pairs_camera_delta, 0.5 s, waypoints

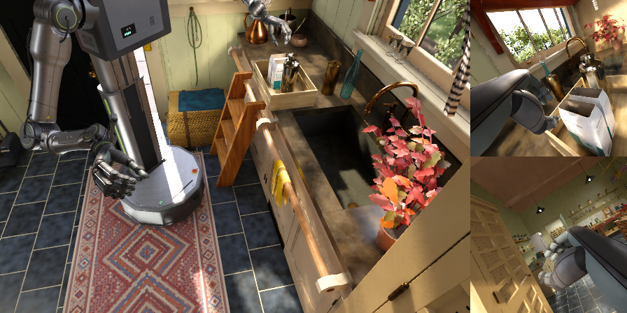R -262 58 777, 89 44 -16, -31 31 -90, 36, tips 18 29 148, 25 83 149, 5 83 149, -15 84 145, -33 86 130. L 266 -664 1701, 30 87 38, -81 2 59, 37, tips 18 -29 148, 25 -83 149, 5 -83 149, -14 -84 145, -33 -86 130. Camera 1798, 1 -69 -73

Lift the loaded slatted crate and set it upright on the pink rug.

R: rotation rx=+0.0 ry=+0.1 rz=+0.0 grip=-1 thumb thumb_x=+0 thumb_y=+1 thumb_z=+0 index index_x=+0 index_y=+0 index_z=+0 middle middle_x=+0 middle_y=+0 middle_z=+0 ring ring_x=+0 ring_y=+0 ring_z=+0 little little_x=+0 little_y=+0 little_z=+0 | L: position x=-21 y=+7 z=+53 rotation rx=+15.3 ry=+16.4 rz=+3.5 grip=+1 thumb thumb_x=+0 thumb_y=+0 thumb_z=+0 middle middle_x=+0 middle_y=+0 middle_z=+0 ring ring_x=+0 ring_y=+0 ring_z=+0 little little_x=+0 little_y=+0 little_z=+0
